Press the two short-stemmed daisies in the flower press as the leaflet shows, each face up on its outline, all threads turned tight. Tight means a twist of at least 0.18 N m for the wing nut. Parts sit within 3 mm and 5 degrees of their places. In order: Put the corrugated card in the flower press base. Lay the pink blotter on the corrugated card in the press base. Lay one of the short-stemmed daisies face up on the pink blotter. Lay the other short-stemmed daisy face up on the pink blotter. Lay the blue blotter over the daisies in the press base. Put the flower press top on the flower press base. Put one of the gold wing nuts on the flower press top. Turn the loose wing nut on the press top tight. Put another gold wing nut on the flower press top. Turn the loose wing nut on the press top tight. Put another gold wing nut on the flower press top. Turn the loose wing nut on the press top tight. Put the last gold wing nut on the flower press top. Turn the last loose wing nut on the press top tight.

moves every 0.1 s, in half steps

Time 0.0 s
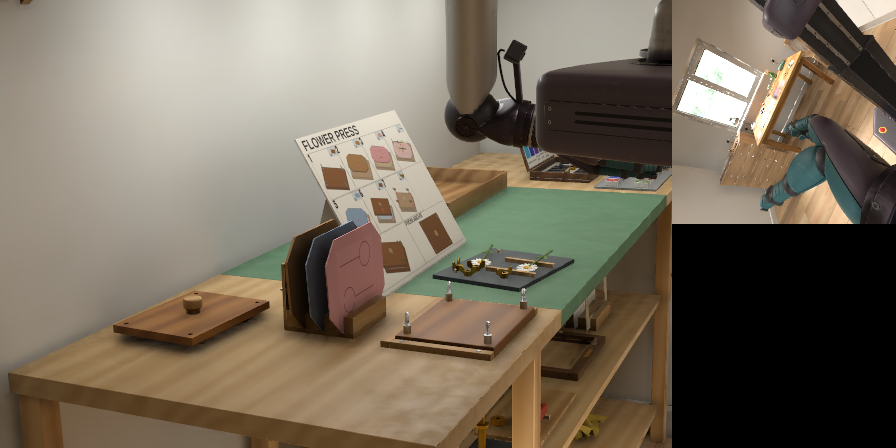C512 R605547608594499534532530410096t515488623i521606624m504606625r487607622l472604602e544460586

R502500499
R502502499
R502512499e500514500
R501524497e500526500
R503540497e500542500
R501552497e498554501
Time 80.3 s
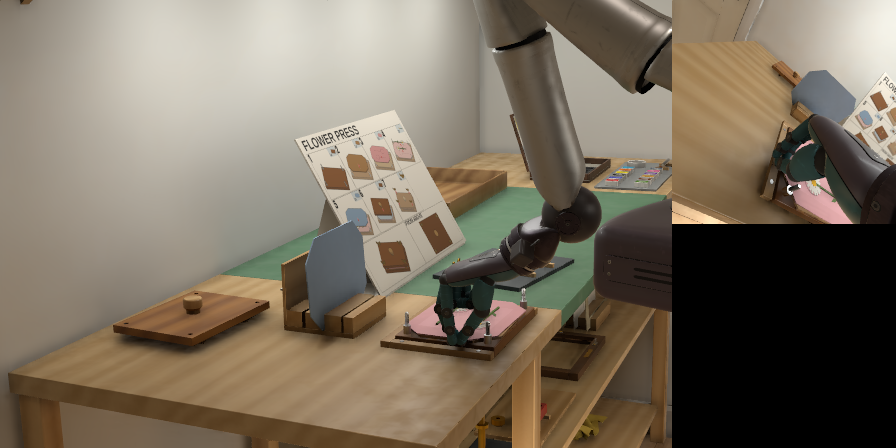C512 R539616599481598509412479542000t515541624i524550625m506550625r490541561l479540555e551488581

hold
R503498503
hold
R503498501
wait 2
R501492497
R501484496
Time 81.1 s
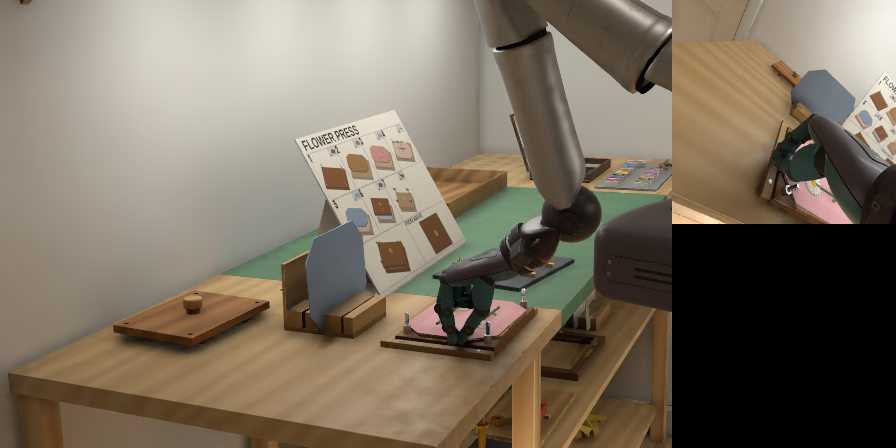C512 R539616600481598509412479542000t515541624i524550625m506550625r490541561l479540555e551488582

R501464502
R503450516
R513448555e551444501
R528456594e558460526
R539470630e557480549
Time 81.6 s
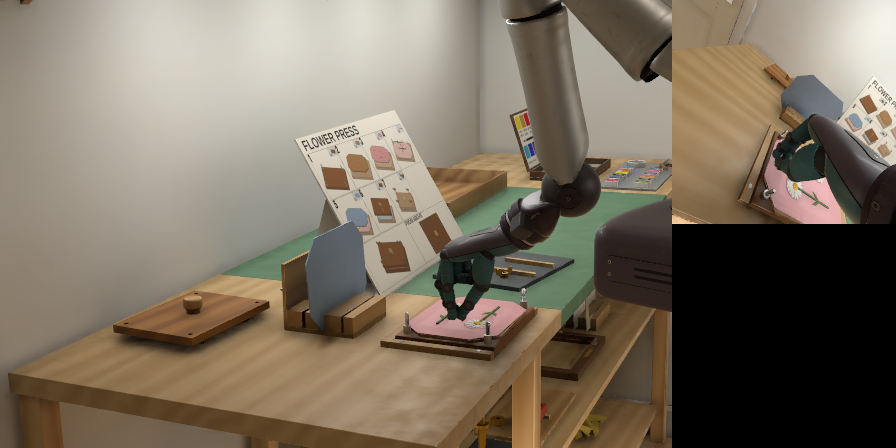C512 R540608606481598509412479542000t515541624i524550625m506550625r490541561l479540555e558479581

R546480647
R551490654
R551498654
R548506651
R543514642
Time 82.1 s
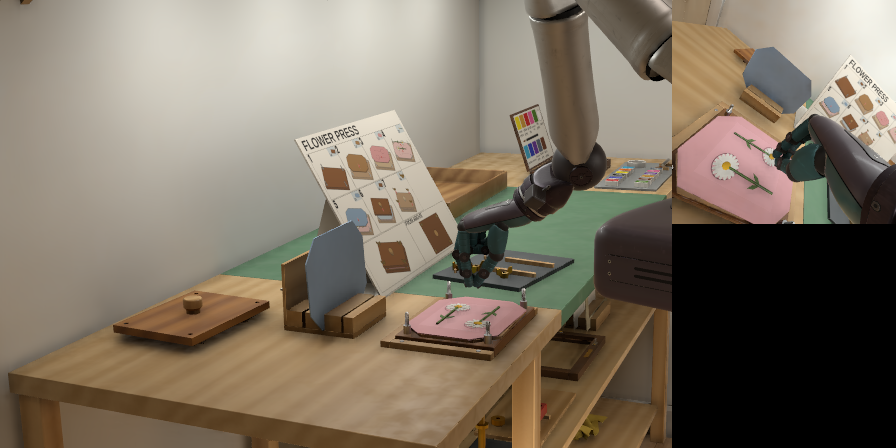C512 R549606637481598509412479542000t515541624i524550625m506550625r490541561l479540555e569481595

R537524616e517552562
R528532588
R519532553
R509528529
R506520511
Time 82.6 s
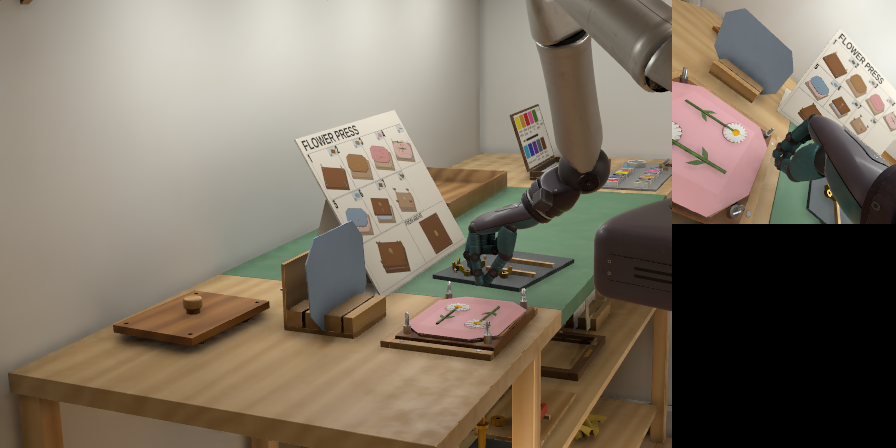C512 R555612655481598508412479542000t515541624i524550625m506550625r490541561l479540555e571490605

R501514504
hold
R502502499
hold
hold
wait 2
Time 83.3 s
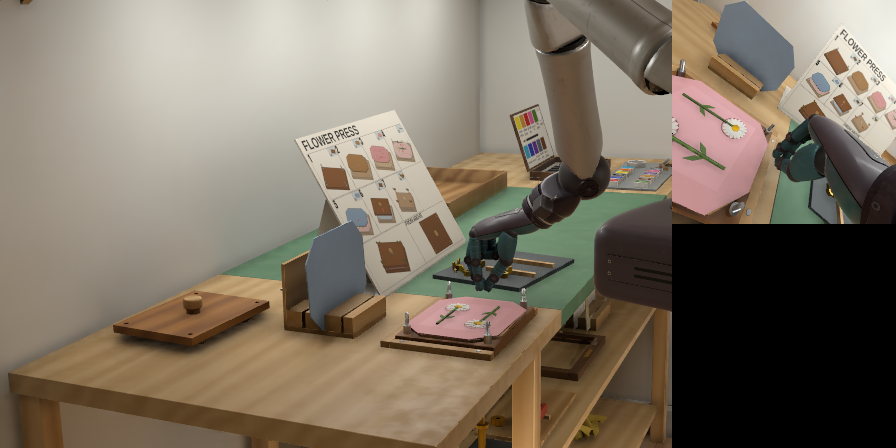C512 R555614656481598509412479542000t515541624i524550625m506550625r490541561l479540555e571492606

hold
R499498498
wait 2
R499504496
R498510494
R498514492
R497512490
R497508490
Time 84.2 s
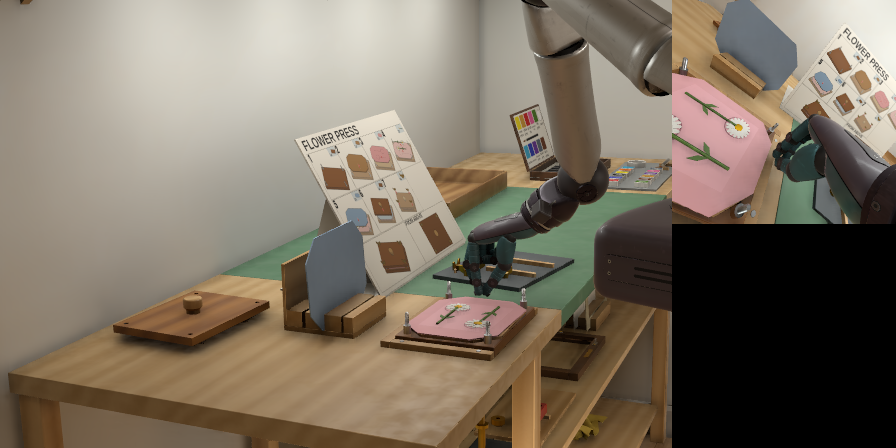C512 R554616655481598509412479542000t515541624i524550625m506550625r490541561l479540555e571493607

R497504490
R497500490
R498500492
R498498494
hold
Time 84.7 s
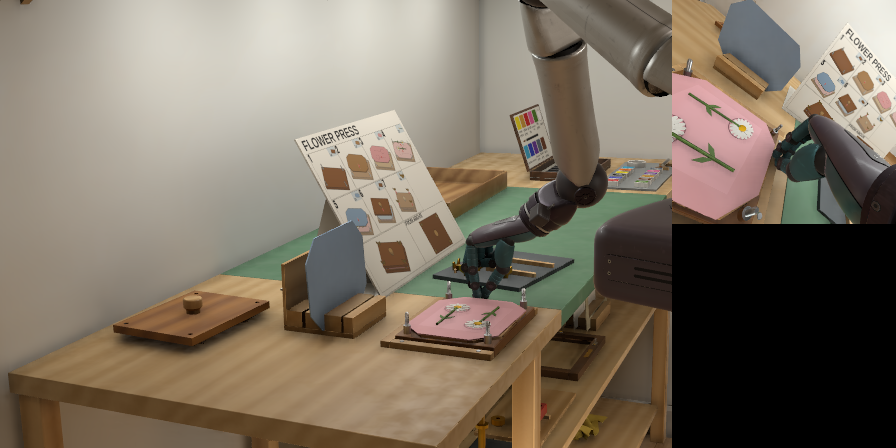C512 R553616653481598509412479542000t515541624i524550625m506550625r490541561l479540555e570493606

hold
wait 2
R505496503
R506488506
R507472510
R505454509
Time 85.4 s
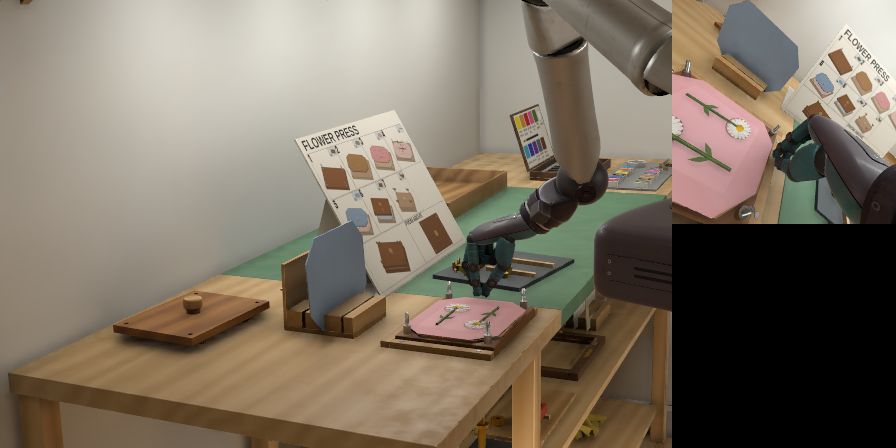C512 R554615654481598509412479542000t515541624i524550625m506550625r490541561l479540555e571492606

R501440504t500501500i500502500m500502500r500500501l500500501
R489430499499500498500t500496500i500507500m500507500r500500502l500499503
R458424488498500494500t500492500i501512501m500511500r500498503l500499504
R422418479495498491500i500510500r500499503l501499503
R394418471494498487500r500500502l500500502
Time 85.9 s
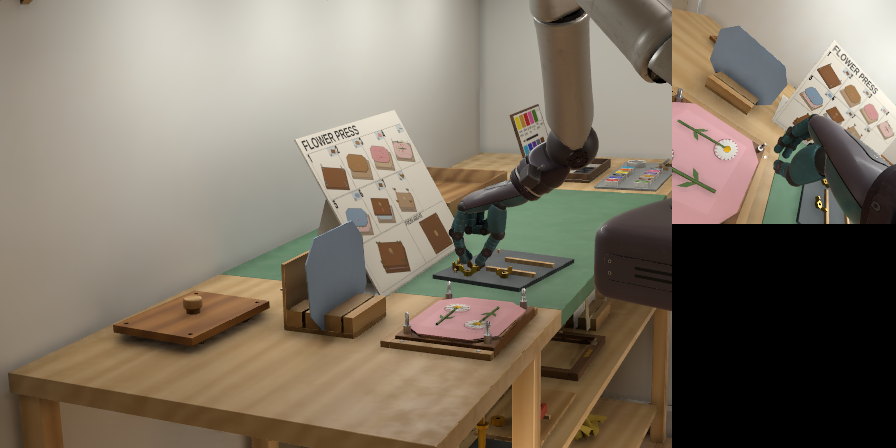C512 R549601654483598508411482542010t515534624i524560626m506560625r490539564l479539559e571481597

R381418468493500485500r500500502e472444406
R378420467493500485500r500501501e473452408
R378420467493500485500
R376422466493500485500l501500500
R374430466493500485500
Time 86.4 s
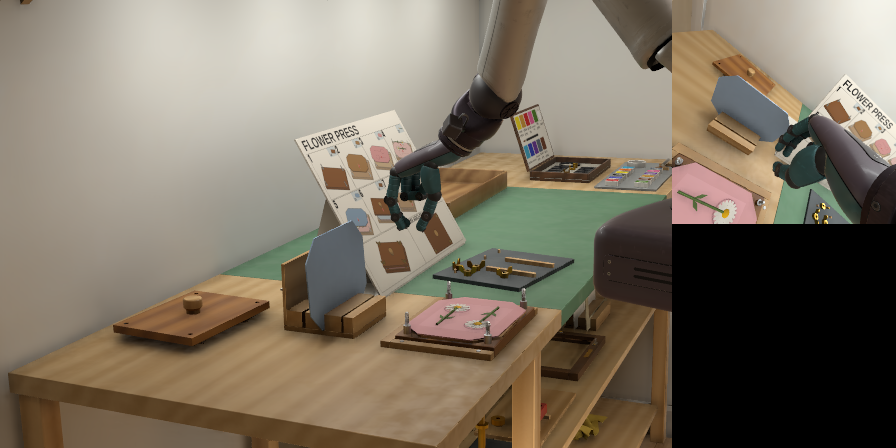C512 R524585647494600502409493542014t515533624i524562625m506561625r490540566l478539560e566471579

R371448465495500485500
R376470466495502485500
R394488469494502487500
R417498476495502491500
R446502483496500495500
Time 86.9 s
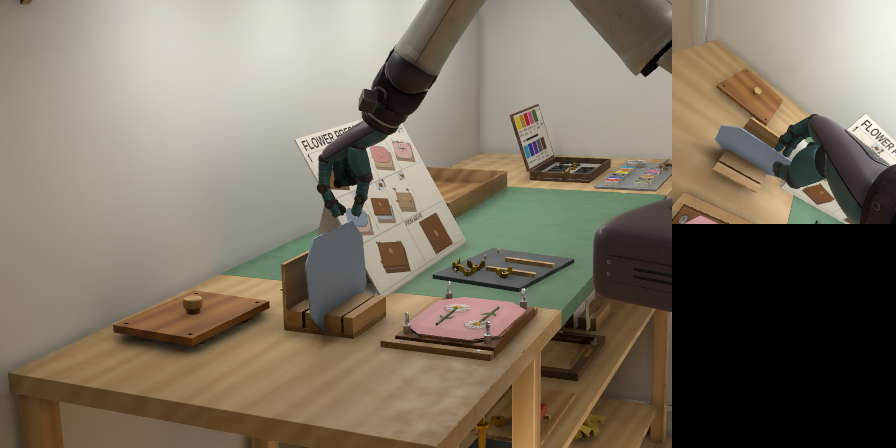C512 R500578640504600498409504542014t515533624i524562625m506561625r490541566l479539560e555475567

R470502491
R486500496499500498500
hold
hold
hold
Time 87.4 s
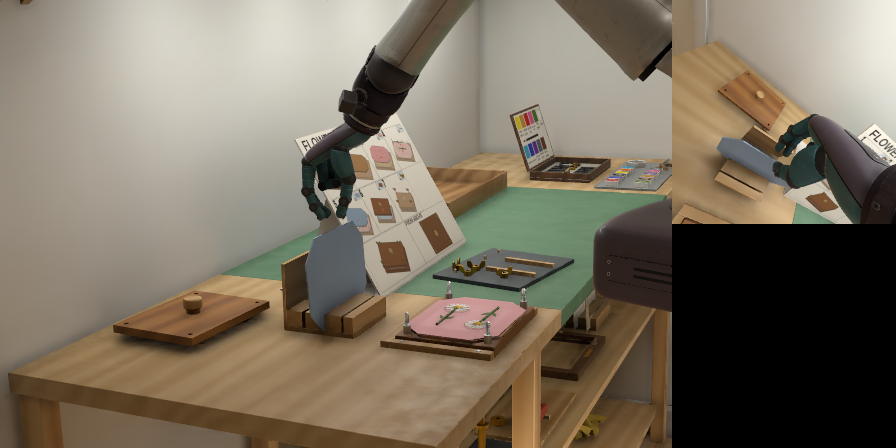C512 R496579639506600497410506542014t515533624i524562625m506561625r490541566l479539560e552477566

R504498499
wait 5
R504498501
hold
hold
R504514501
R505528503
R505542503501500502500
R503542503
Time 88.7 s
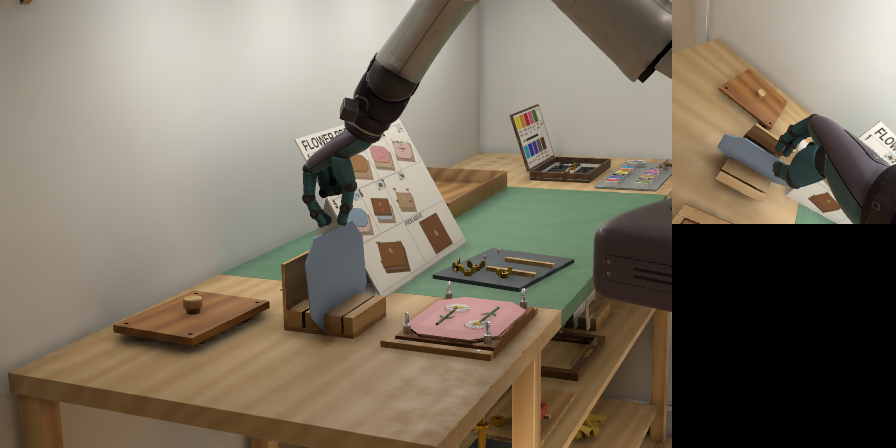C512 R496583639506600497409506542014t515533624i524562625m506561625r490541566l479539560e551478567

R505530503
R504516499
hold
Rt500504500i500495500m500496500
hold
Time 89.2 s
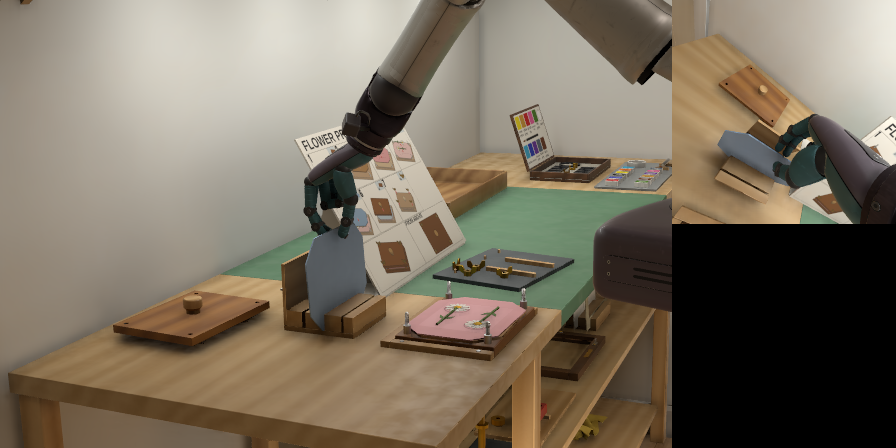C512 R496587639505600498409506542012t515533624i524561625m506560625r490541566l479539560e551480569

Rt500504500i500495500m500495500
Rt500504500i500495500m500495500
Rt500504500i500495500m500495500
R503498501t500504500i500495500m500495500
Rt500501500i500497500m500498500
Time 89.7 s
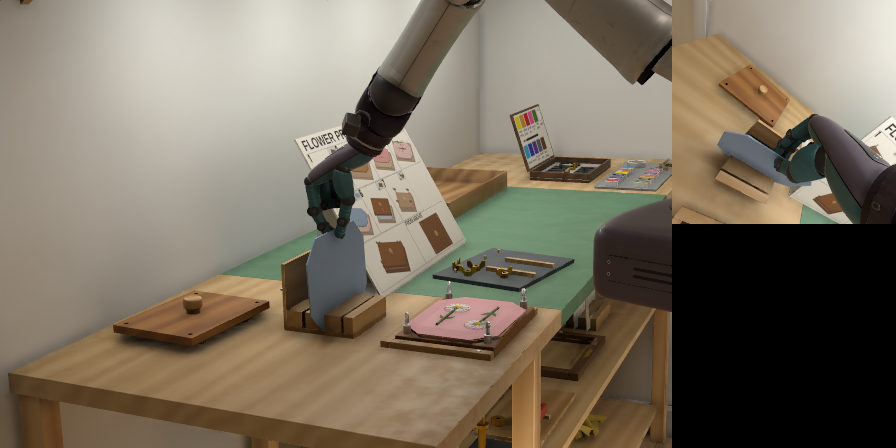C512 R496587639505600498409506542000t515538625i524553626m507553626r490541566l479539560e551480569

Rt500504498i499498499m500499499
Rt501509497i499497498m499497498r500500497l500500497
Rt501512495i498496497m499496497
Rt501511496i499495498r500500497
Rm500495498r500500497l501500498
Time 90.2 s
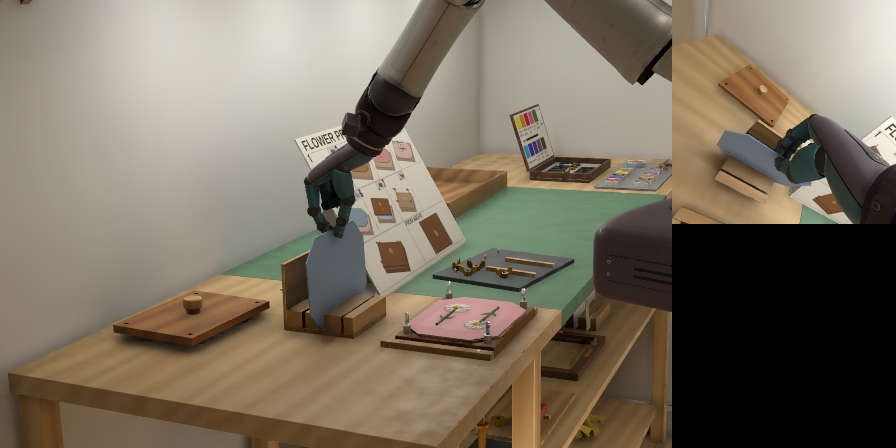C512 R496587640505600498409506542000t515540624i523553625m506553625r490540563l479539557e551480569

Ri499494498l501501498
R502490499r500500497l501501498
R502474499t501510497r500500497l500500498
R500448500
R499418503r500501497l500500498
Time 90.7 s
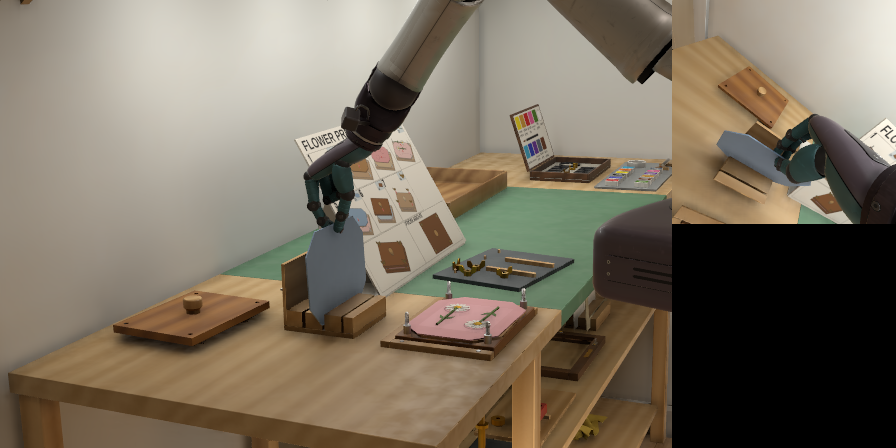C512 R496583640505600498409505542000t515540624i524552625m507552625r491540559l479540554e551479568

R504406501502494499500
R516410497509484495500
R535436491516468491500m499495497r499501499l500501499
R551470484525452488500
R564496482531440486500
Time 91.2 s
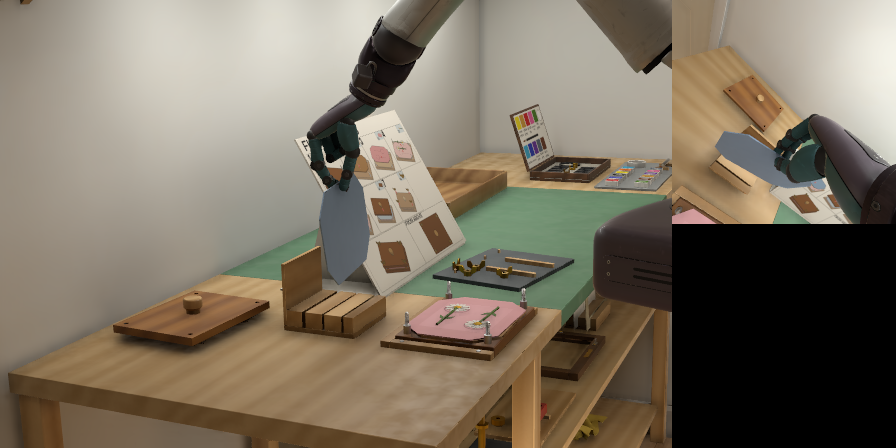C512 R500568639508599507404506529000t515540624i524552625m506552625r490542556l478541552e557471562

R569510480533434483500e550462507
R570514482534432483500
R570514482534432483500
R570514482535432485500
R568516483534432483500
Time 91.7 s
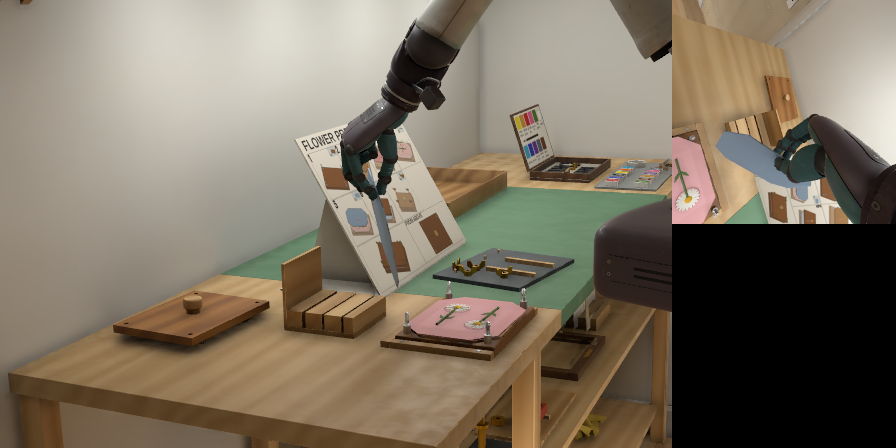C512 R514571636510593536403516484000t515540624i524552625m506553625r490542556l478541552e567464563

R568516483534432483500
R567516485534432483500
R565516486535432485500
R565516486535432485500
R563516486534432483500
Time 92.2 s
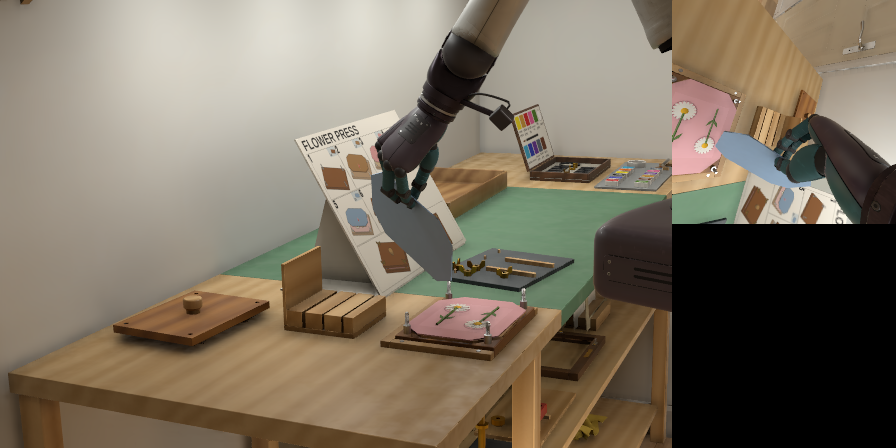C512 R526574634496580560423535447000t515540624i524552625m506553625r490542556l478541552e576459565

R562516484534432483500
R560518485534432483500
R560522483534432483500
R558524486536432482500
R556528484534432483500
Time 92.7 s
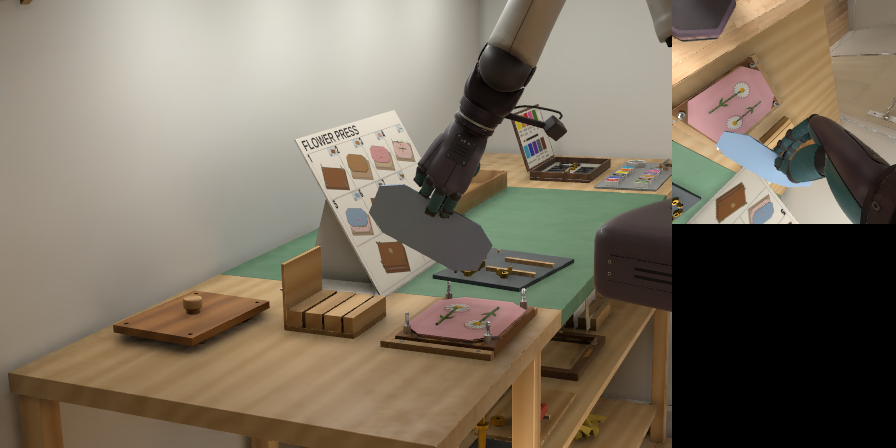C512 R537577631473565571459559430000t515540624i524552625m506553625r490542556l478541552e584456567

R555528482535432485500
R555528481535430485500
R555528481534430483500
R553530481536432482500
R552532479534432483500
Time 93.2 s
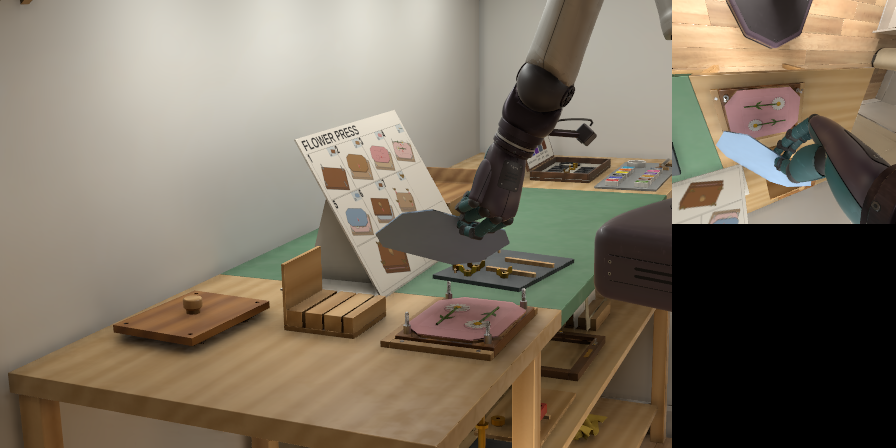C512 R547583628446552566501578438000t515540624i524552625m506553625r490542556l478541552e590456571

R552532477534432483500
R551534475534432483500
R547540475533436485500e514516544
R541542478529442487500e490520541
R534540481525452488500e475522533
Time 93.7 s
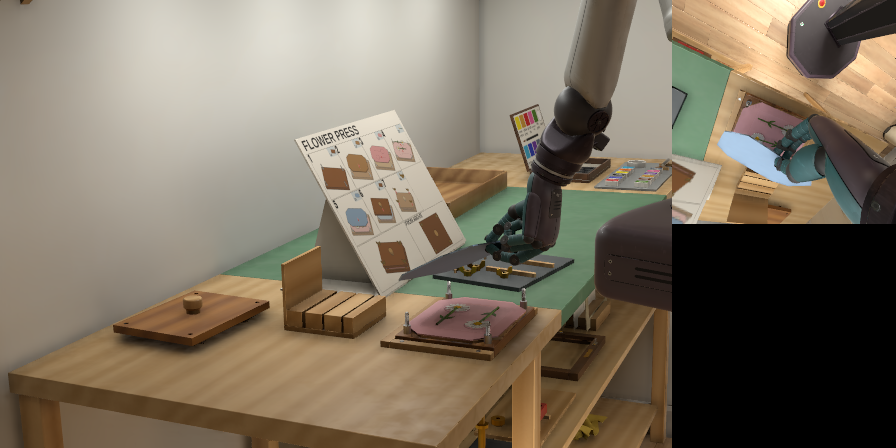C512 R556590623425546547533588466000t515540624i524552625m506552625r490542556l478541552e594458579

R525530486520464491500
R518520490513476494500
hold
R505504496504494499500
hold
